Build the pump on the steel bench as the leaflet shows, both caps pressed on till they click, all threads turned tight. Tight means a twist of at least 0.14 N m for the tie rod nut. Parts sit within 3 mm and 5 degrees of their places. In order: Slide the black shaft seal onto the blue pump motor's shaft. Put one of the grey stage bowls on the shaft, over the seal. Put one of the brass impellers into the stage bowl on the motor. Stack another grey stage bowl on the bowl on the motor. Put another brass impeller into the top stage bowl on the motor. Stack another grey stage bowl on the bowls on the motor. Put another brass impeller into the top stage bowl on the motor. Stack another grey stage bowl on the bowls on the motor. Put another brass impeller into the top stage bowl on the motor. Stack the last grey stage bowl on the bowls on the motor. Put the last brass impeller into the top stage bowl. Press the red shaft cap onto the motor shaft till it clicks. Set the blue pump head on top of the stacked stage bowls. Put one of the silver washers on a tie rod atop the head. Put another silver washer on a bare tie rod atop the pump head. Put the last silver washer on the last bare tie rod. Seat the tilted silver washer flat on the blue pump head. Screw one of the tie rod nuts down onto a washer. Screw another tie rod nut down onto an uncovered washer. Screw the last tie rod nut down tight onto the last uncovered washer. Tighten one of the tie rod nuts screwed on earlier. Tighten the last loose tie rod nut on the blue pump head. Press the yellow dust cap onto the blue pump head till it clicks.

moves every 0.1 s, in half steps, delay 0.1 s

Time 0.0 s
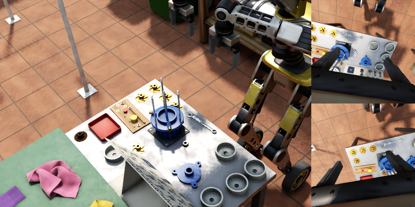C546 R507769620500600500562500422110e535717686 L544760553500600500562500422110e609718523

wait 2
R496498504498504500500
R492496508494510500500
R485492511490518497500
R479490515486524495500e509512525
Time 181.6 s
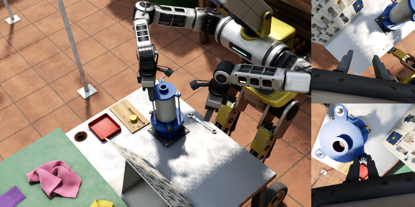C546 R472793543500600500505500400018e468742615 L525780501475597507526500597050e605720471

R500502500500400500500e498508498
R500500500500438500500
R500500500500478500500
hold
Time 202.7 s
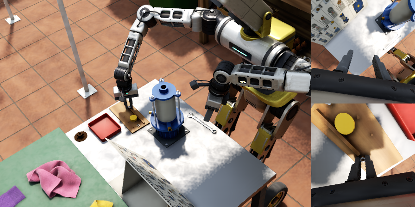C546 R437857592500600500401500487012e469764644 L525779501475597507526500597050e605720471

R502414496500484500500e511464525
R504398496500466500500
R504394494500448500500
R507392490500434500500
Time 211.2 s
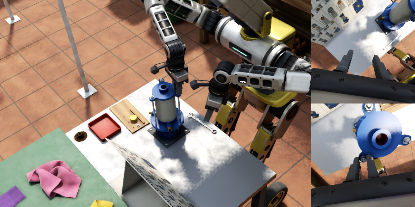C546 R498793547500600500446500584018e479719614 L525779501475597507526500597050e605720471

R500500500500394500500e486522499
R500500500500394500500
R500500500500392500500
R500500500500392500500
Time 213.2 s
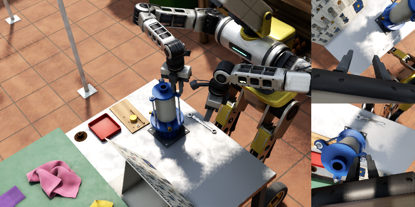C546 R498793547500600500594500466018e468742612 L525779501475597507526500597050e605720471

R500500500500500500495
hold
R500500500500500500495
R500500500500500500496
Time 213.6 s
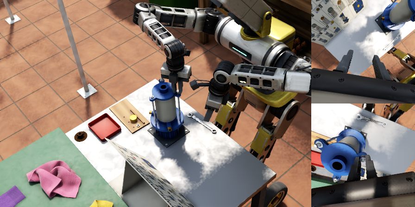C546 R498793547500600500594500467013e468741612 L525779501475597507526500597050e605720471

hold
R500500500500500500496
R500500500500508500500
R500500500500544500500
R500500500500582500500
R500500500500600500500e508478500
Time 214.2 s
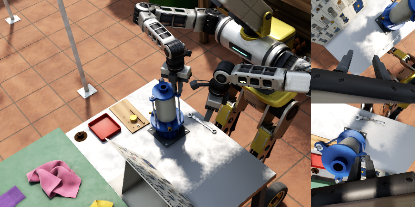C546 R498793547500600500589500454012e468741613 L525779501475597507526500597050e605720471

R500500500500604500500
R502500500500606500500
R502500498500606500500
R502500498500604500500e508478500
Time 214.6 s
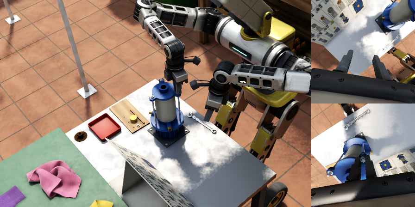C546 R498793547500600500531500405012e469737613 L525779501475597507526500597050e605720471

R502500498500604500500
R502500498500604500500
R502500498500604500500
R502500496498604500500e510478501
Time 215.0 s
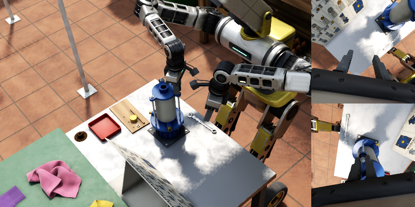C546 R498793547500600500455500411012e471733613 L525779501475597507526500597050e605720471

R502500496498604500500
R500500496498606500500
R500500496498606500500e512476501
R500500496498604500500
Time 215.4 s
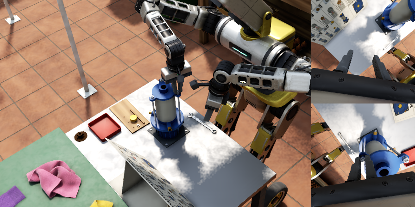C546 R498793547500600500405500469012e473729614 L525779501475597507526500597050e605720471

R500500496498604500500
R500500496500604500500e516474499
R498500496500604500500
R498500496500604502500
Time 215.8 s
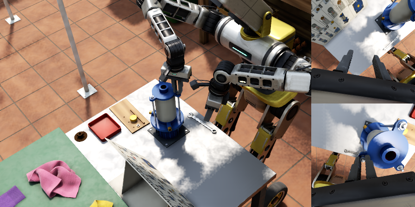C546 R498793547500600500411500545012e476724614 L525780501475597507526500597050e605720471

R498500496500606502500
R498502496498606500500e520470497
R498502498498604502500
R498502498500604502500
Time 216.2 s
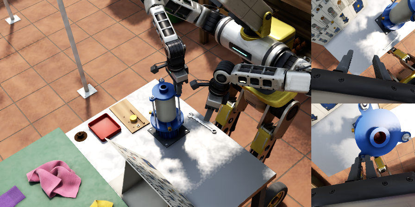C546 R498793547500600500470500595012e480718614 L525779501475597507526500597050e605720471

R498500498500604500500
R498500498500604500500
R498502498500606500500
R498502500500606500500e537466490
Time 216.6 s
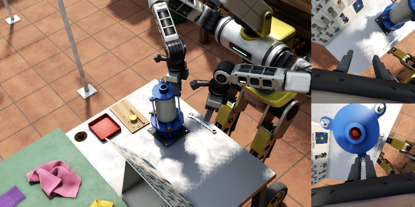C546 R498793547500600500546500589012e485712613 L525779501475597507526500597050e605720471

R498502500500598500500
R498500500500560500500
R498500500500520500500
hold
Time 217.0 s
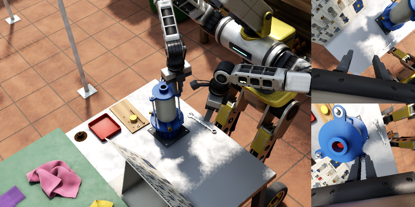C546 R498793547500600500591500542012e491706611 L525779501475597507526500597050e605720471

hold
R498500500500500502510
R498500500500500502506
hold
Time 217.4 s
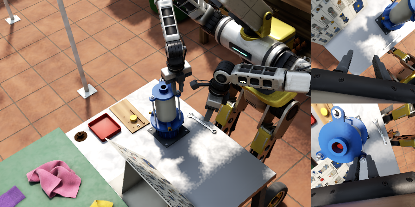C546 R498793547500600500591501541020e491706611 L525779501475597507526500597050e605720471

hold
R502500500500476500500
R502500500500432500500
R500502500502402500500
R498502500502394500500
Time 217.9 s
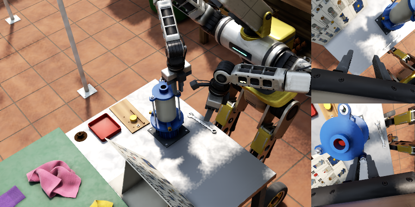C546 R498793547500600500579501561018e489708612 L525779501475597507526500597050e605720471

R498500500500394500500
R500500500500394500500
R500500500500392500500
R500500500500392500500e480526503
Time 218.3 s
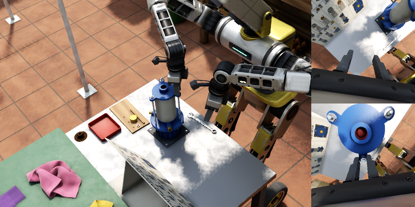C546 R498793547500600500522500598018e482715613 L525779501475597507526500597050e605720471

R500500500500394500500
R502500500500394500500
R500500500500394500500
R500500500500392500500e486524501
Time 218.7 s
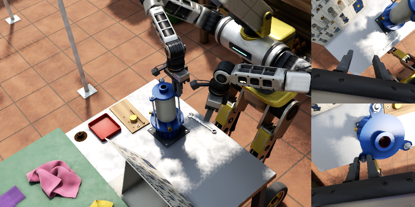C546 R498793547500600500436500577018e477721614 L525779501475597507526500597050e605720471

R500500500500392500500
R500500500500394500500
R500502500500394500500e488522499
R500500500500392500500
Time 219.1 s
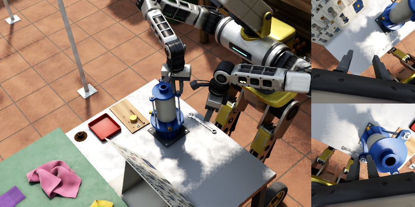C546 R498793547500600500400500508018e474727614 L525779501475597507526500597050e605720471

R500500500500392500500
R500500500500394500500
R500500500500394500500e492516498
R500500500500394500500
